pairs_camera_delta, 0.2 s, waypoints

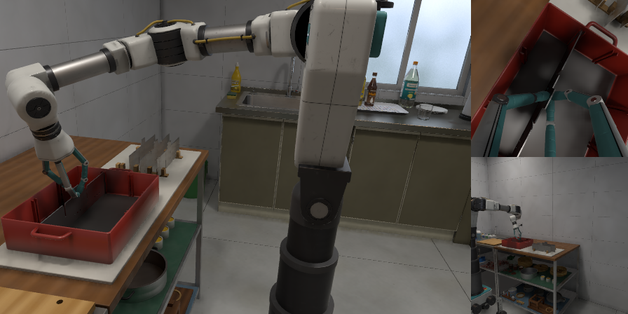R -420 92 960, 0 72 69, 99 10 -11, 0, tips 0 -6 199, 4 4 199, -4 4 199. Base. Camera 551, 6 -93 -36

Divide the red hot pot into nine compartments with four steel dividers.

position x=+1 y=-4 z=-1 thumb thumb_x=+0 thumb_y=+0 thumb_z=+0 index index_x=+1 index_y=+0 index_z=+0 middle middle_x=+0 middle_y=+0 middle_z=+0 | base forward=+0 left=+0 turn_left=+0.0
